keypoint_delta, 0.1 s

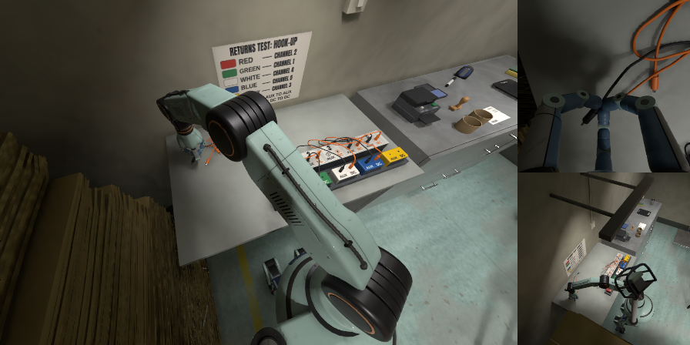R -268 600 468, 0 100 1, 99 0 -10, 1, tips 0 -12 133, 3 3 133, -8 4 132. Base. Camera 1503, 0 85 53, 100 0 0

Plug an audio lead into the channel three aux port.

R503491504504500500496500500t500510494i487491489m511494491 B500500500
